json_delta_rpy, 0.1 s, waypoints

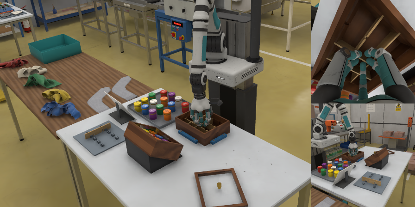R 370 178 52, -1 5 -100, 92 -39 -3, 21, tips 0 -18 146, 19 -6 147, 10 13 145, -12 16 147, -19 -6 147. Base. Camera 1522 1267 1044, -55 -69 -48, -75 66 -10

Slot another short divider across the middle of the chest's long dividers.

{"arm": {"position": {"x": -0.2, "y": 0.2, "z": 3.2}, "rotation": {"roll": 0.0, "pitch": 0.2, "yaw": 0.0}, "grip": 0.23, "thumb": {"thumb_x": 0.0, "thumb_y": -10.9, "thumb_z": 4.3}, "index": {"index_x": 1.0, "index_y": 0.0, "index_z": 0.0}, "middle": {"middle_x": 6.0, "middle_y": 11.1, "middle_z": 4.1}, "ring": {"ring_x": -1.0, "ring_y": 1.0, "ring_z": 0.0}, "little": {"little_x": -0.7, "little_y": -0.8, "little_z": 0.3}}, "base": {"forward": 0.6, "left": 0.5, "turn_left": 0.0}}
